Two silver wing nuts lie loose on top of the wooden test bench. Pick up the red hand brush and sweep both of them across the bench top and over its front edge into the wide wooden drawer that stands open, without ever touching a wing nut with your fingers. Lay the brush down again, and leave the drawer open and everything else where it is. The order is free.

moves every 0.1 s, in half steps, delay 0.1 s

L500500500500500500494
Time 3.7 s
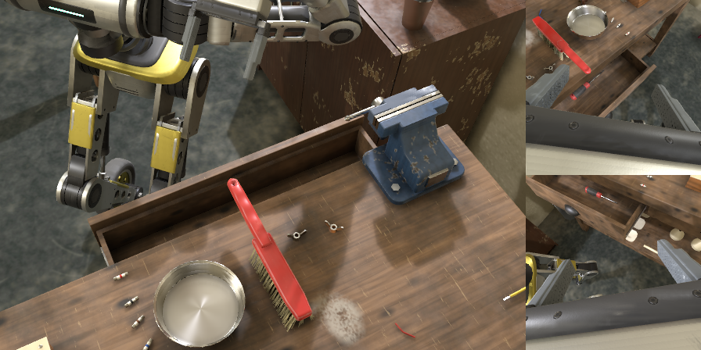C556 R381688428567566466463490408110e303706470 L489685424472563428410509543110e546707480

L506500492500496500500
L513498479500490500489
L524498461500482502500
L534498443500472504494
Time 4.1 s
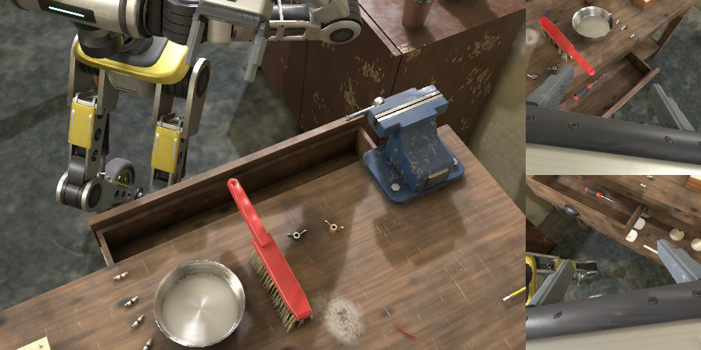C556 R381688428567566466463490408110e303706470 L490685422474563427409509540099e546706480

L539502428500466504500
L537510420502466504495
L531518417500466504500
L525526417500464504494e504470462
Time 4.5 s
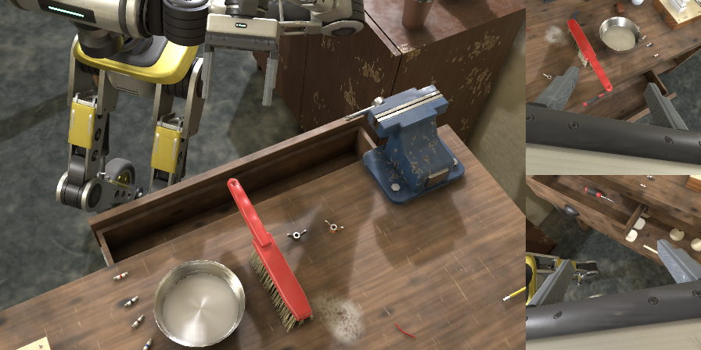C556 R381688428567566466462490408110e303706470 L499686405492564424401506515088e547700479

L519536419500464504500e502474450
L513544423500464502495
L509552436500464502500
L504558448498464504494
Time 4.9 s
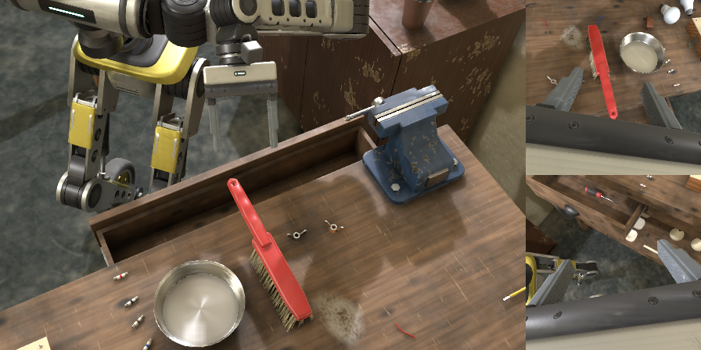C556 R381688428567566466462490408110e303706470 L503695388511565425401504488077e548694468

L502562460498464504500
L501562472500466504495
L501552486500472502500
L502538496500480502500
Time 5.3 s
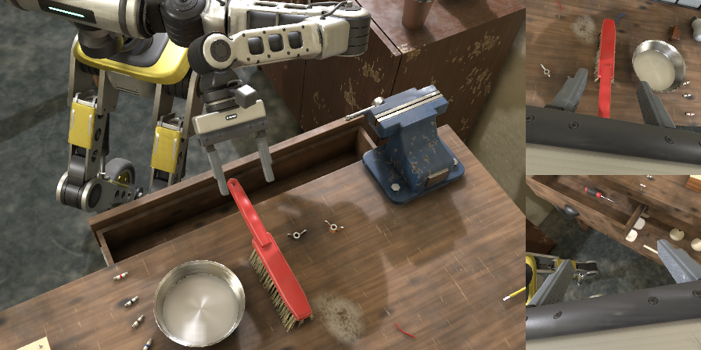C556 R380688428567566466462490408110e303706470 L503708380528565430407501463066e546693457

L500520500500488502500
hold
L500502502
hold
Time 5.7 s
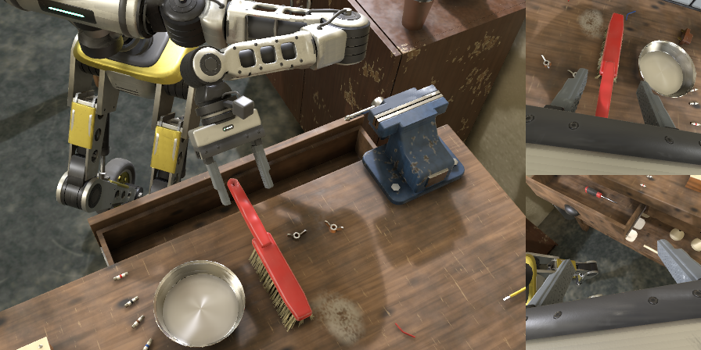C556 R380688428567566466463490408110e303706470 L503712380533565432410500456066e545693453

L500500500
L500512500502500500500
L500530500504500502500
L502550502506500504500
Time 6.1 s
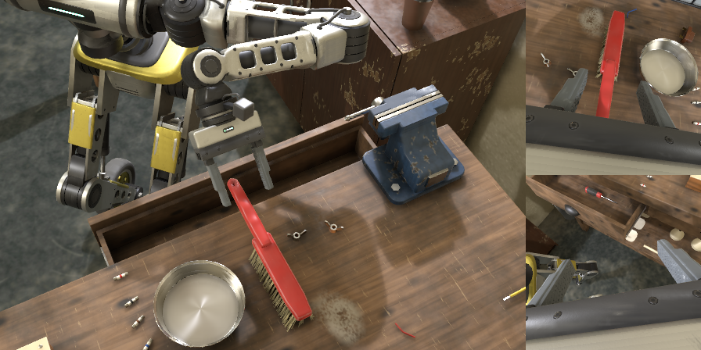C556 R380688428567566466463490408110e303706470 L503714380533566433410500456066e546693453

L502566502506500504500
L500568502504498502500
L500562502
L500546502
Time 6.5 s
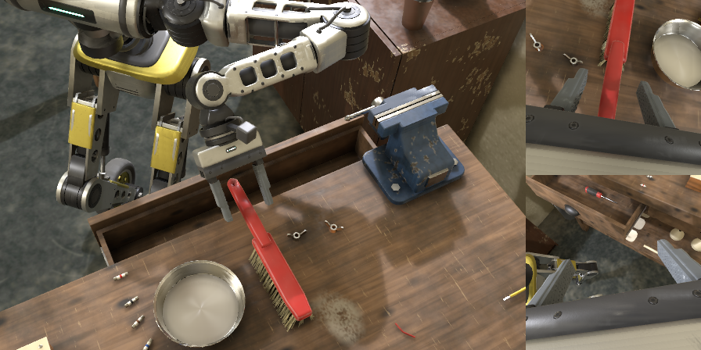C556 R381688428567566466463490408110e303706470 L504728380532569435411500455066e546692455

L500530502502502500460
L500518500502502500460
L500510500500500500460
L500504500500498500467
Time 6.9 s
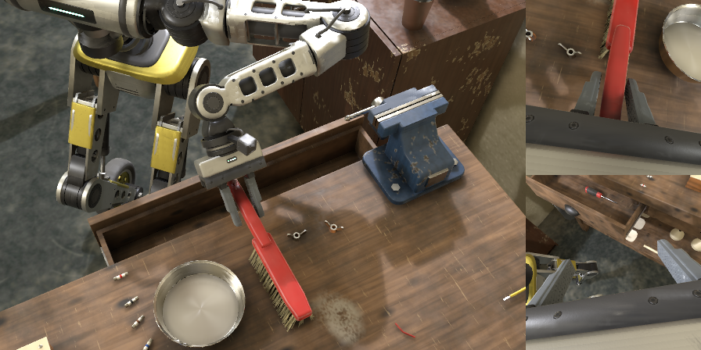C556 R381688428567566466463490408110e303706470 L504734380532570436410500456026e546691456

L500500500500500500500
hold
hold
hold
hold
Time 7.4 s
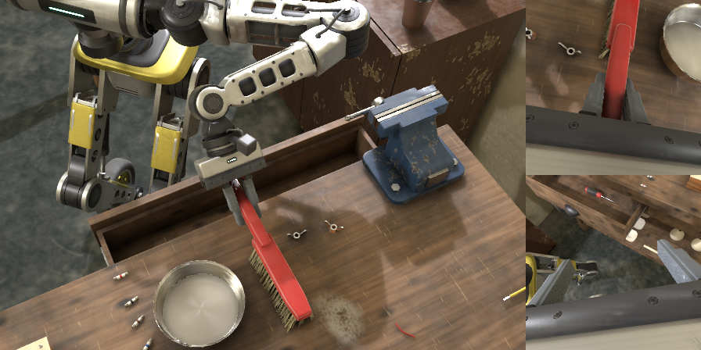C556 R381688428567566466463490408110e303706470 L504734380532569436410500456022e546691456

L500482500500498500500
L502464496500496500500
L507458488498484500500
L511462480498470498500
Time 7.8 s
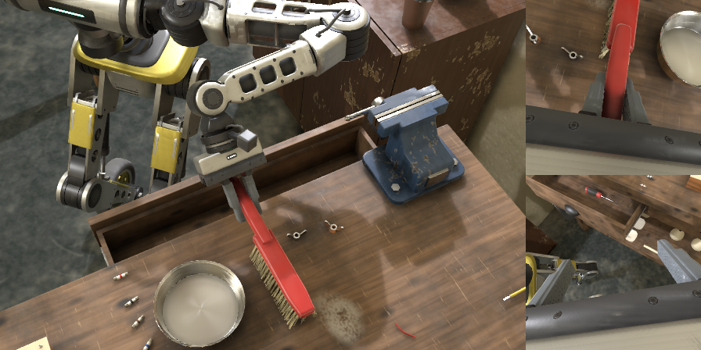C556 R381688428567566466462490408110e303706470 L504730380534570437412500453022e546692455

L511474476498466498500
L511484476498466498500
L513490477496464498500
L511494480498466500500
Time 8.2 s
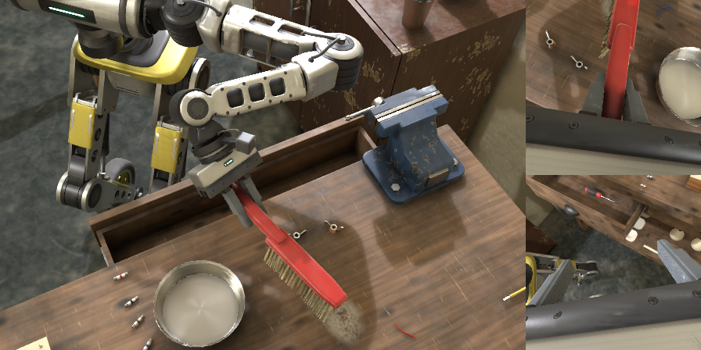C556 R381688428567566466462490408110e303706470 L507725375549570449428501431022e542697441

Re500498500 L509498484498472500500e480498463
Re500498500 L505498486498478498500e485480475
Re500498500 L505496488498482498500e487472479
Re500498500 L507498486498480498500e485466479
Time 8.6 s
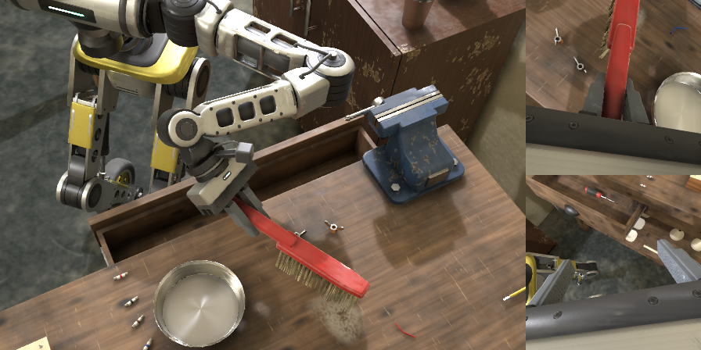C556 R381688428567566466462490408110e303706470 L509725371559570460444500417022e537697432

L509498482498472498500e479458473
L509496480498466498500e471456465
L511496480498464496500e469460465
L511498482500466496500e467464467
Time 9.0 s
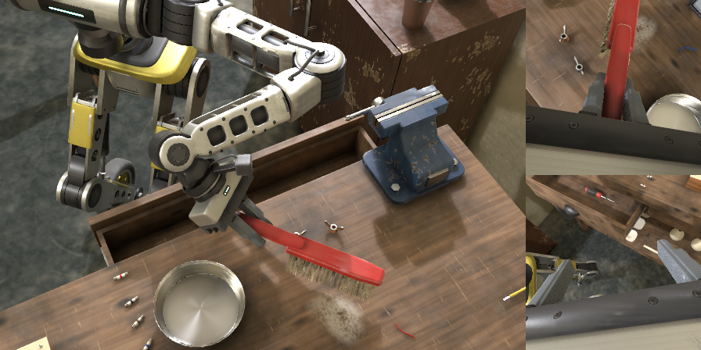C556 R381688427567566466462490408110e302706471 L511725367567570474464500407022e532689426

L509498480500466498500e467470469
L509496480498466498500e465474469
L509498480498466498500e463476470
L507498480498466498500e461480470
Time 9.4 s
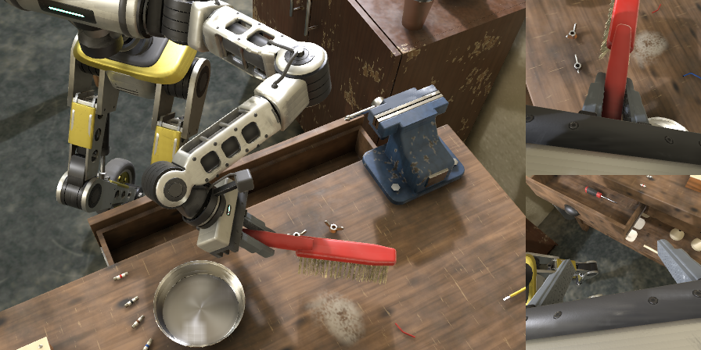C556 R381688428567566466462490408110e302706471 L513725363571570494491500400022e525682419

L507498480500466498500e459484470
L507498480500466498500e457490468
L507500480500466498500e455492468
L507502480500466498500e453498468
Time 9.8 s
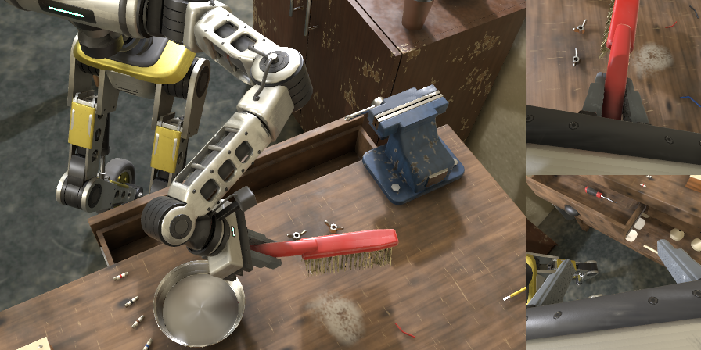C556 R381688428567566466462490408110e302706471 L515725358570570513519500402022e516678412

L505502480500466498500e449502468
L503502484500470498500e451504470
L503506488500480496500
L502508494500490496500
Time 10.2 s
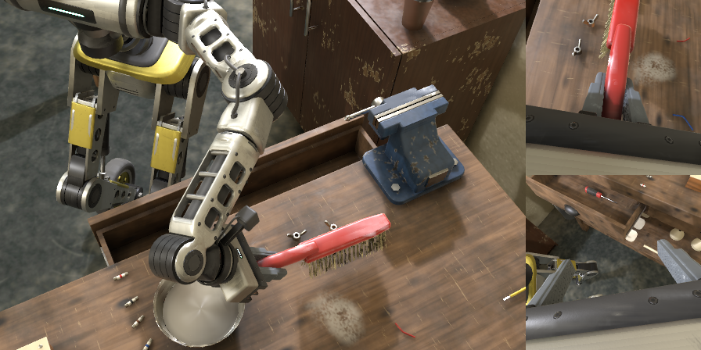C556 R381688427567566466462490408110e302706471 L516726354565570530542500409022e505678406

L502504498500496498500
L500498500
hold
L500498500502500498500
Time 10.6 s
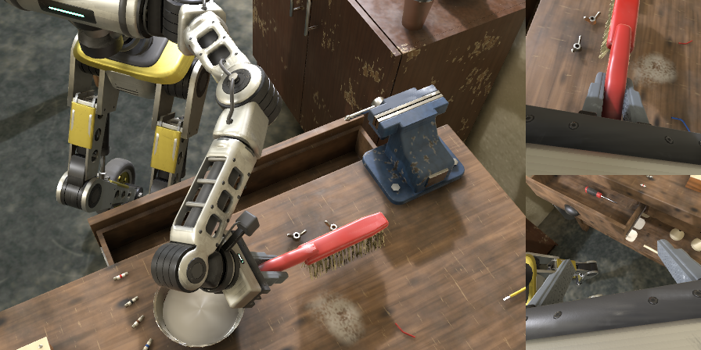C556 R381688428567566466462490408110e302706471 L516727354564570532545499411022e503680404

hold
hold
L500508500
L500520500
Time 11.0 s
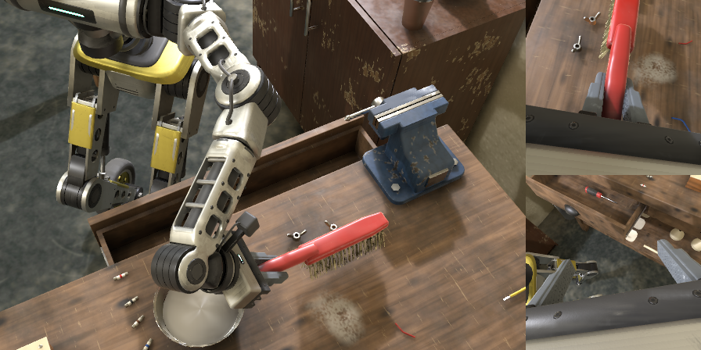C556 R381688428567566466463490408110e302706471 L516727353564570532545500411022e503680404

L498528502
L494530506
L487524515
L477514521
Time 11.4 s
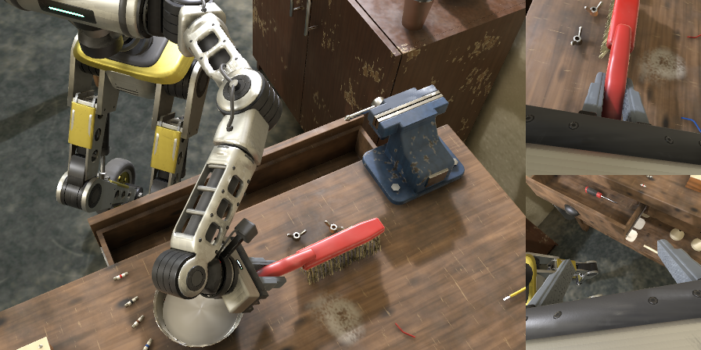C556 R381688428567566466463490408110e302706471 L515733354564570532545500411022e503682404

L469506527
L463500534e510490508
L460500538502498500500e506482510
L456500542e500476508
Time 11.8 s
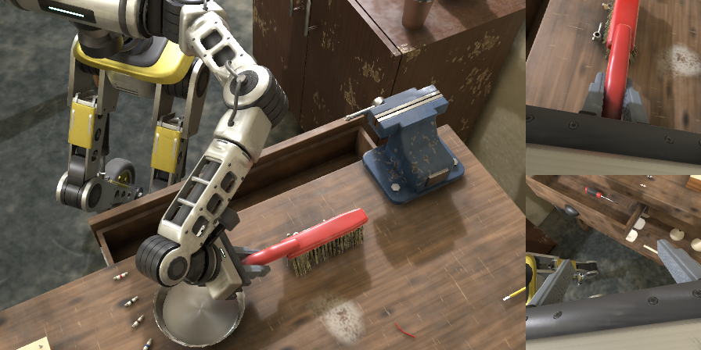C556 R381688428567566466463490408110e302706471 L508734361565569532545499411022e506681405

L454502542e500478508
L454500542e500480508
L454500544e498482506
L454500544e496484504
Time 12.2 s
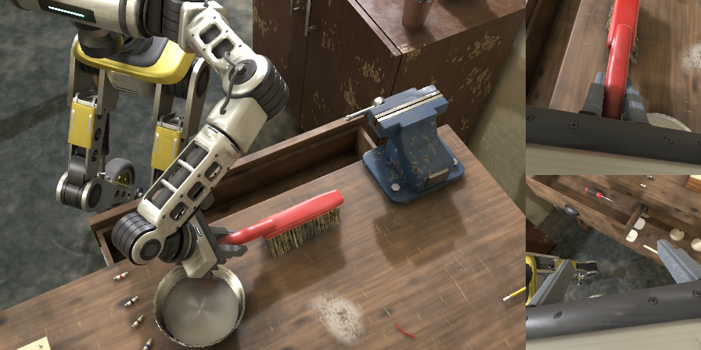C556 R381688428567566466463490408110e302706471 L498735370565569532545499411022e506677406

L454500542e494486502
L456500540e494488502
L458500538e490488500
L457502536e472462503
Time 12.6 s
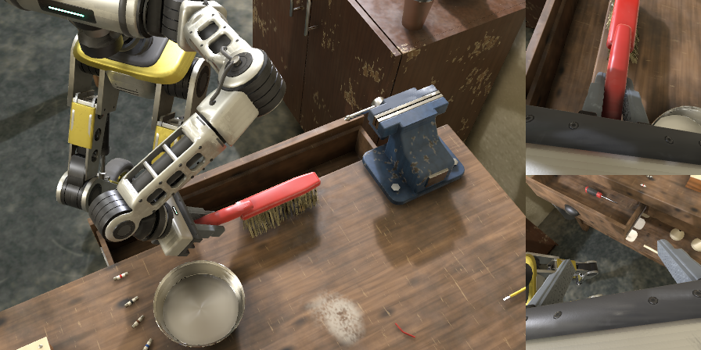C556 R381688428567566466463490408110e302706471 L488735380565569533545500411022e504674407

L463492534e452430512
L467478529e455428518
L479468521e473450517
L490470508e491472512
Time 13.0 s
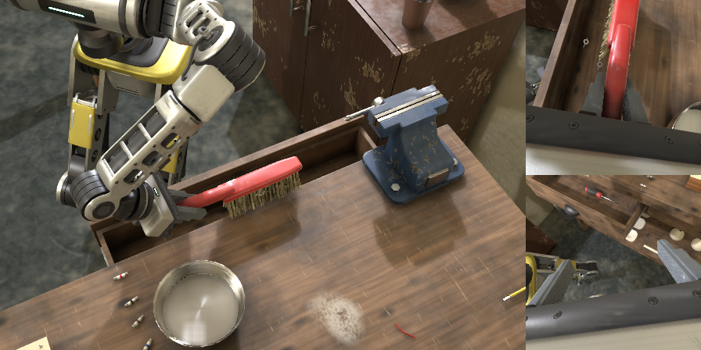C556 R381688428567566466463490408110e302706470 L480732387564570533546500411022e496662409

L498478502e498488508
Le500494504
hold
hold
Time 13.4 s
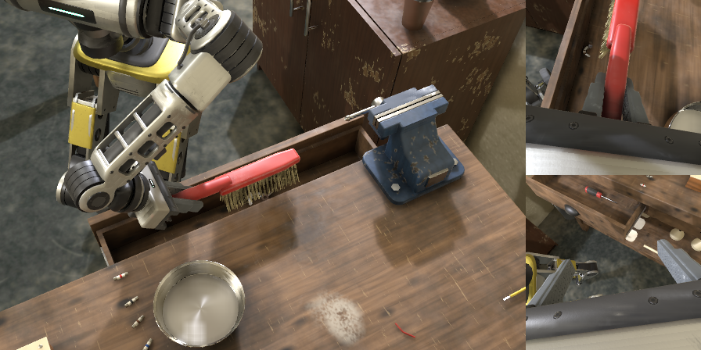C556 R380688428567566466462490408110e302706471 L480728388564570533545500411022e495658410

L504488498500506498500
L508478496500512498500
L516480493502522498500
L522488491502532498500
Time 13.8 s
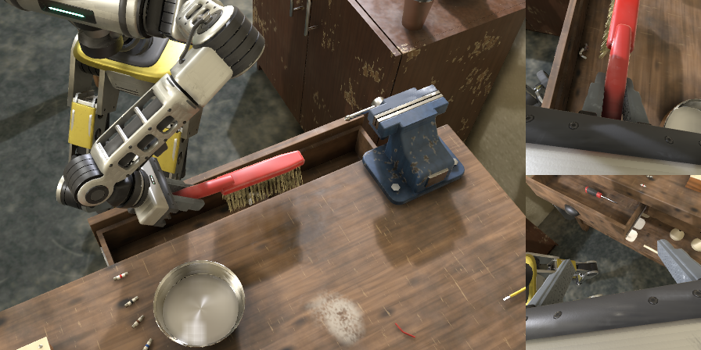C556 R381688428567566466463490408110e302706470 L481725387566570528539500408022e496657412

L524494491502536498500
L524496491500536498500
L524498489500536498500
L524498489502536498500
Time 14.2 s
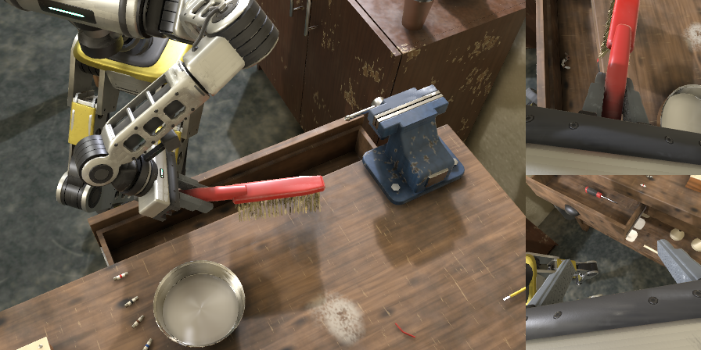C556 R381688428567566466463490408110e302706470 L486725384571569508512500401022e501656415

L524498489502536498500e541508516
L522498489500536498500e547514518
L522498489500536498500e547516520
L522498489500536498500e549520522
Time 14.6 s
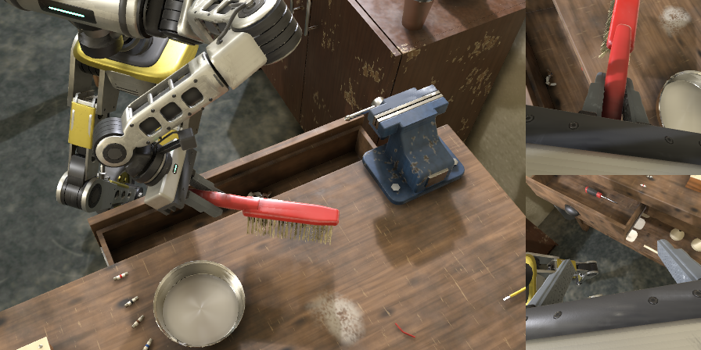C556 R381688428567566466463490408110e302706471 L491725382571569491487500401022e510657419

L520498489500536498500e553526524
L520500489500536498500e555534528
L520498489500536498500e557542532
L520498491500536498500e561556533
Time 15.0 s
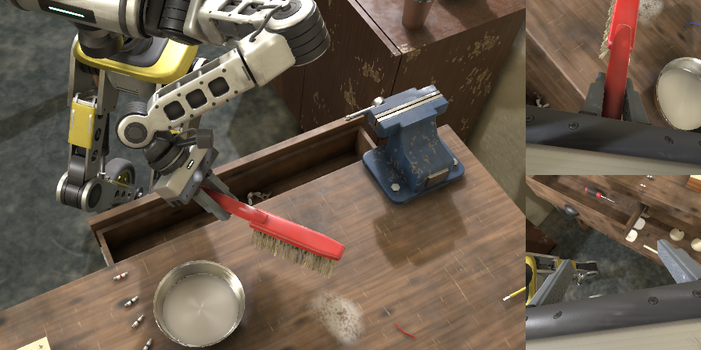C556 R380688428567566466463490408110e302706471 L496725379564570468455501411022e522664425

L518500491500536498500e561572533
L518502489500534498500e560586538
L520508489500534500500
L518516491500534498500
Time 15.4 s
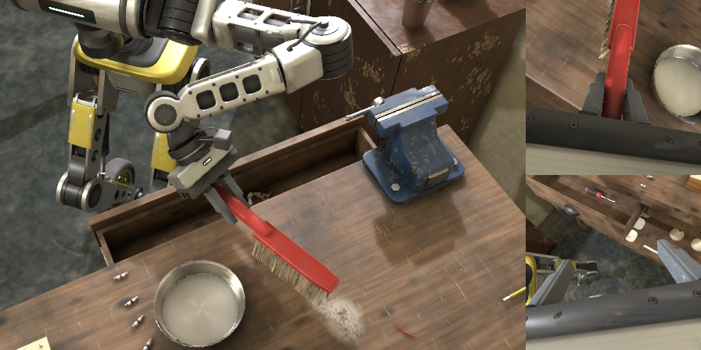C556 R380688428567566466463490408110e302706471 L500725377553570452432501427022e535680432

L514526493498528498500
L510536498498518498500
L504536500
L500526500500502500500
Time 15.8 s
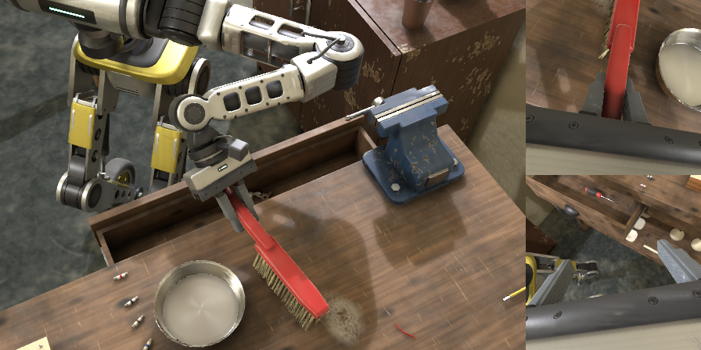C556 R381688428567566466463490408110e302706470 L503732376543570443420501440022e542697442

L500512500
hold
hold
L500502500500500502522
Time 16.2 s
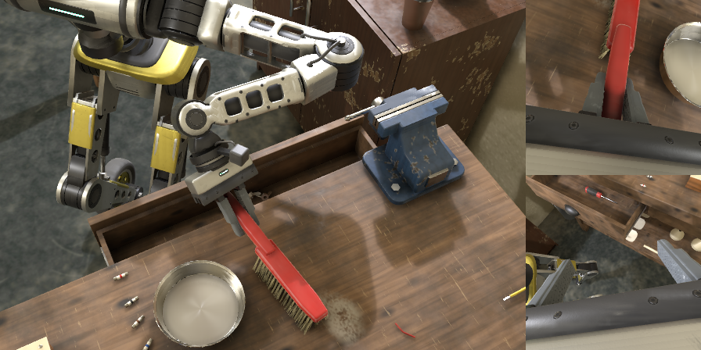C556 R381688428567566466463490408110e303706470 L503734376543569442419501441022e542698442

hold
L500500500500500500500
hold
L498498502500500500522
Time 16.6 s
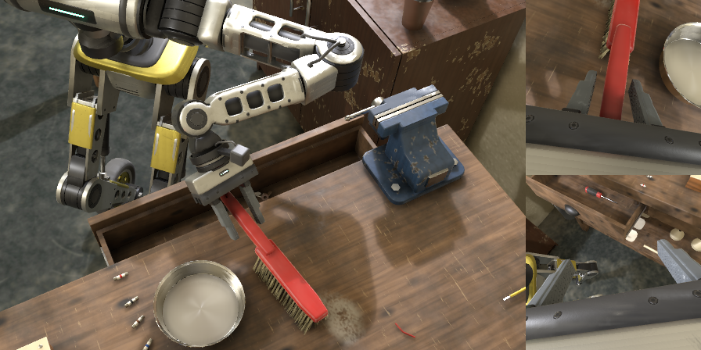C556 R381688428567566466463490408110e303706470 L503734376543569442419500441044e542699443

L492486510
L485466521500500500508
L475442533
L468422543500500500507
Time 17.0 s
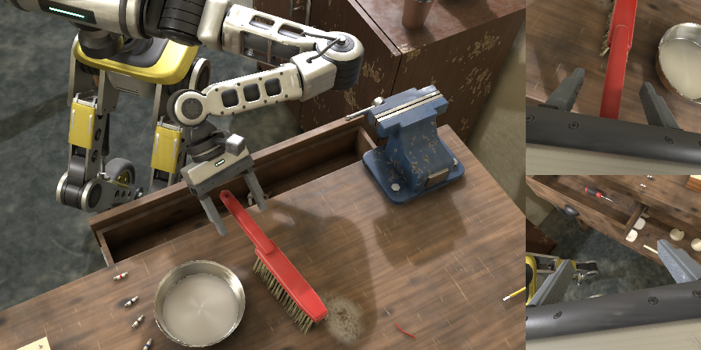C556 R381688428567566466463490408110e302706470 L501729379543570442419500441074e542698442

L462414550e485452473
L462416548500500500507e481440475
L470434539e479436485
L481454527e488446499
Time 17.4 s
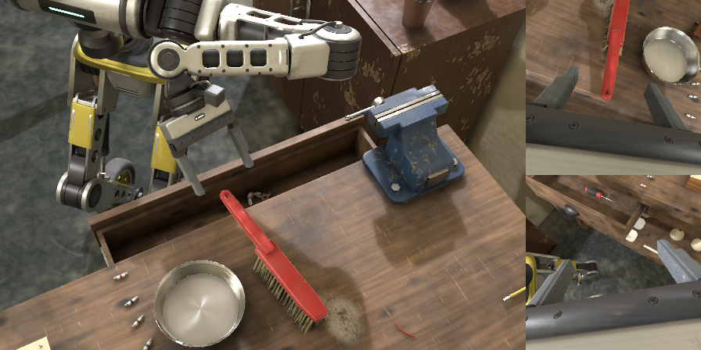C556 R381688428567566466463490408110e302706470 L494713388542569442419500441088e539687437

L493478514
hold
hold
hold
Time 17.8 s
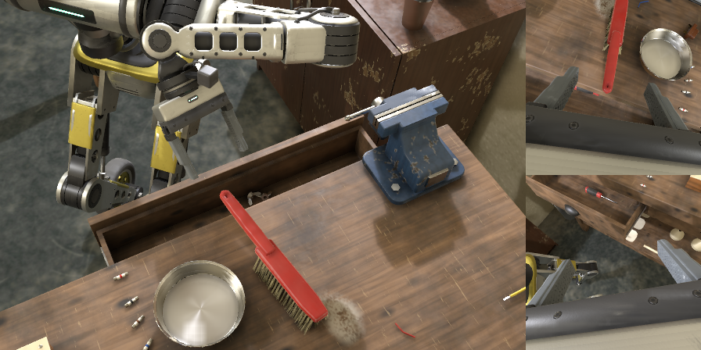C556 R381688428567566466463490408110e302706470 L491707392542569442419500441088e538680437

hold
hold
hold
hold
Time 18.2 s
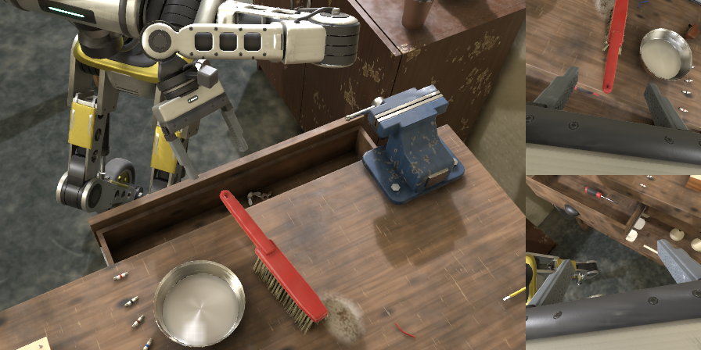C556 R381688428567566466463490408110e302706470 L491707392542569442419500441088e538680437

hold
hold
hold
hold
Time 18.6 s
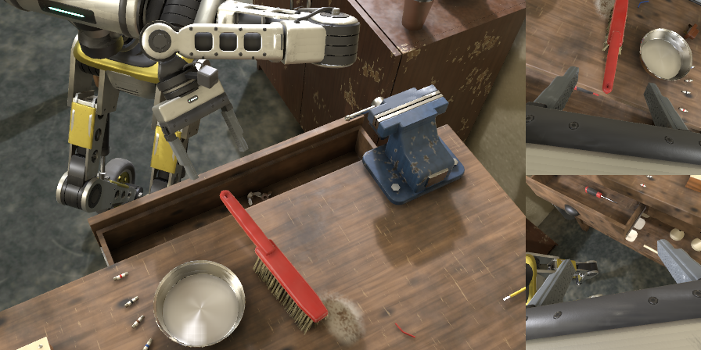C556 R380688428567566466463490408110e302706470 L491707392542569442419500441088e538680437

done
